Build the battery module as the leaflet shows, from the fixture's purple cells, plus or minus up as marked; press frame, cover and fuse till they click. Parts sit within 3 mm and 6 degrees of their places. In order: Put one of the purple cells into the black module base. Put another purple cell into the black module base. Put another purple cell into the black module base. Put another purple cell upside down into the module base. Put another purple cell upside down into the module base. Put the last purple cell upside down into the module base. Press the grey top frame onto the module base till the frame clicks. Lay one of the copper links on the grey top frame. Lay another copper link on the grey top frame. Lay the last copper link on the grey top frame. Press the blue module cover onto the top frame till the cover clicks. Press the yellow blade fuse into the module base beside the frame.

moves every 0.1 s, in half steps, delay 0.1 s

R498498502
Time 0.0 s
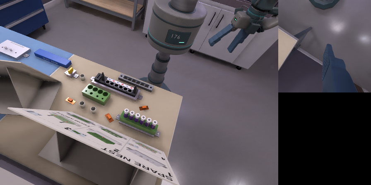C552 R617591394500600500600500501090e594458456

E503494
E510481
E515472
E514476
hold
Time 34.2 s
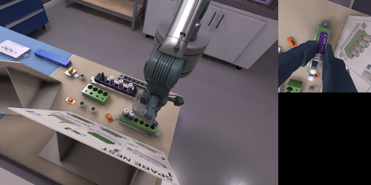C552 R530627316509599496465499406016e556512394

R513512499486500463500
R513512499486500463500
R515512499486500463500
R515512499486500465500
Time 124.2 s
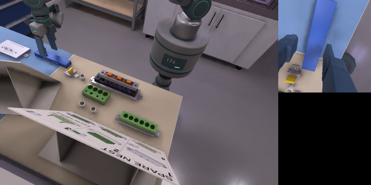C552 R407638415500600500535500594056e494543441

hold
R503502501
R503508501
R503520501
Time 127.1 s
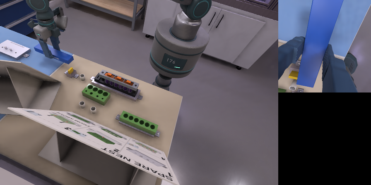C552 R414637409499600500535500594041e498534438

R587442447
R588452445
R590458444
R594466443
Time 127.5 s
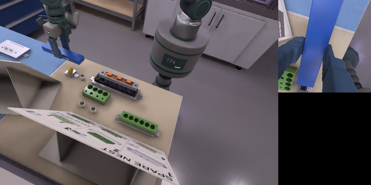C552 R432625398499600500535500594041e510517433

R596470442
R597474439
R597476439
R597480439
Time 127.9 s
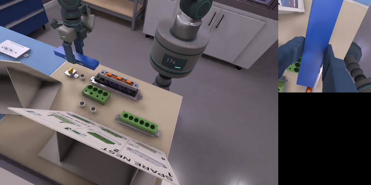C552 R455619384499600500535500594041e525504427

R595486440
R595498440
R595508442
R595516442
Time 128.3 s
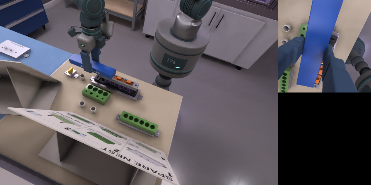C552 R472617372499600500535500594041e533500424

R590520444
R571516457
R547510473
R524502489
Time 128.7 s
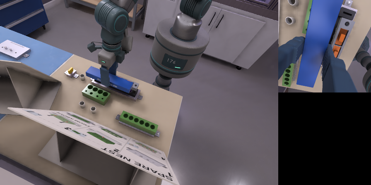C552 R490622361499600501535499594041e541499417

hold
hold
hold
R505498509
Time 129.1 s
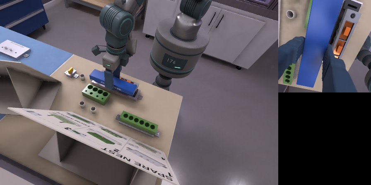C552 R493622359500600500535500594041e542499416

R510500520
R516502537
R519504549
R521504554
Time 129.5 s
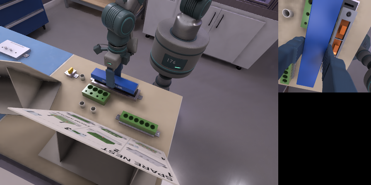C552 R494623363500600500535500594041e543497418

R520506552
R516516537
R509524518
R505526507
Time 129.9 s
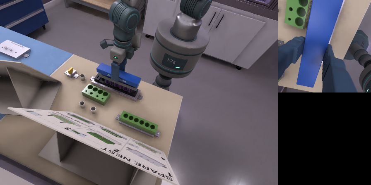C552 R498625373500600500535500594041e544494423

R503520503
R503512503
R503506503
R503502501
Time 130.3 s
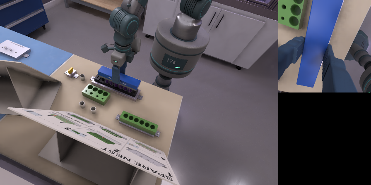C552 R498630374500600500535500594041e542496421

hold
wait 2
R503498501
R503500501
R503504501
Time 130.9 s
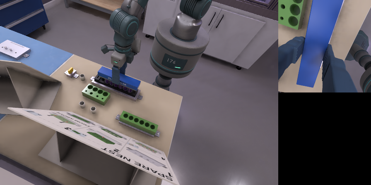C552 R498631374500600500535500594041e542496421

R503506501
R503510501
R503514501
R503516501
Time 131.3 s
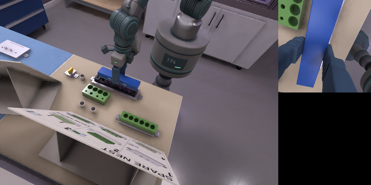C552 R498632374500600500535500594041e542497420

R503516501
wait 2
R503514501
R503510501
R503504501
R503498501
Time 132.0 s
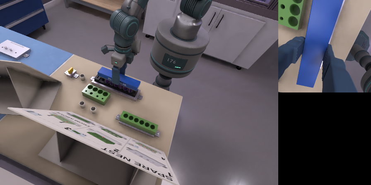C552 R498632374500600500535500594041e541497420

R503494503
R503492503
hold
hold
R503494503
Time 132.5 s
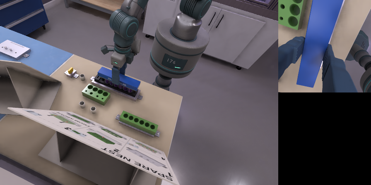C552 R498632373500600500535500594041e542497421

R503496501500500500511
R503498501
hold
hold
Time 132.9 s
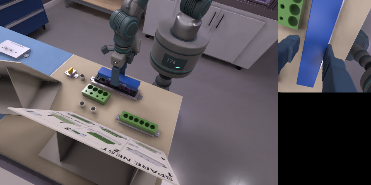C552 R498632374500600500535500594052e542497421

R503496501
R503486503
R502470506500500500490
R498448505
R486436508
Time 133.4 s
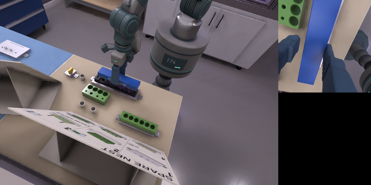C552 R498629374500600500535500594052e543495422

R454446515
R421470524
R404490528500500500500
R401498527
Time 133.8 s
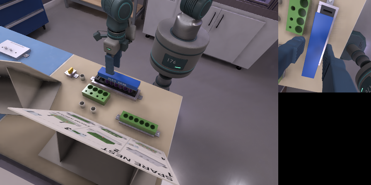C552 R489619377500600500535500594042e542493427

R404506528
R404514530
R402520529
R404522528
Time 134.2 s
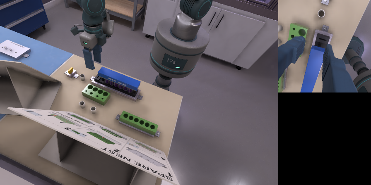C552 R467620382501600500535500594042e530500428

R408528529
R410534528
R414542527
R421546524
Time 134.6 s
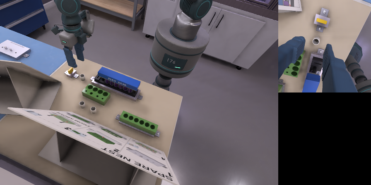C552 R447627388501600500535499594042e517512429

R450544515
R479534506
R498518501
R503504501
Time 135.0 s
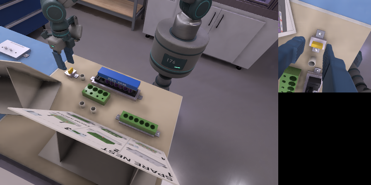C552 R435636391501600500535499594042e508524429

hold
hold
R503506501
R502516499
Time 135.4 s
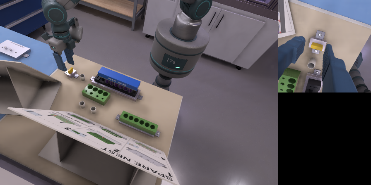C552 R435637391500600500535500594042e508524429

R502530499
R500536500
R502528499
R502514499501500502477
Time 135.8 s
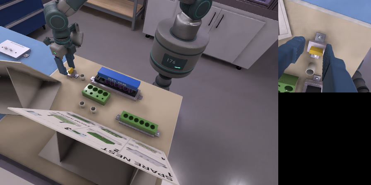C552 R434644391500600500535500594042e506527428

R502504499
hold
hold
hold
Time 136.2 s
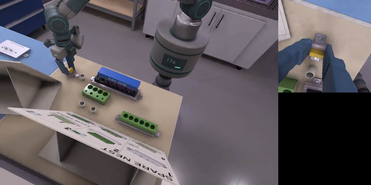C552 R434646390500600501535500594028e505529427

hold
hold
R503480501
R506464500
R531452497
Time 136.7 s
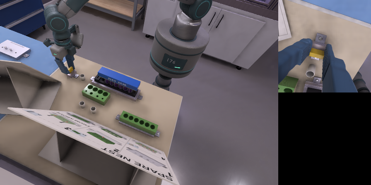C552 R434644390499600501535500594028e506528427

R559454492
R587460486
R604470481499500498500
R612474481
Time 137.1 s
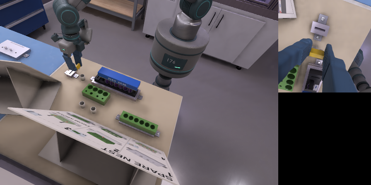C552 R448635388499600500535500594028e514517427

R609478482
R579494489
R545510494
R518512497
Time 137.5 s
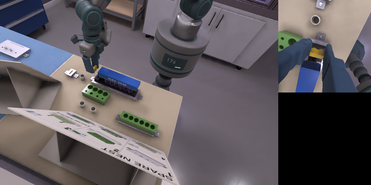C552 R467633385499600500535500594028e525505426

hold
hold
hold
R510504498
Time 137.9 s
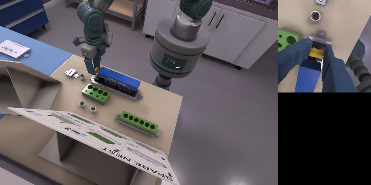C552 R468634384500600500535500594028e525505425

R516514496
R514516497499500503500
R508512499
R504508500
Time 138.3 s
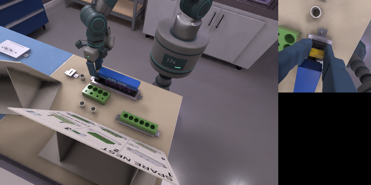C552 R470638384499600500535501594028e525506424

R503506501
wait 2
R503502501
R503504501
R503510501
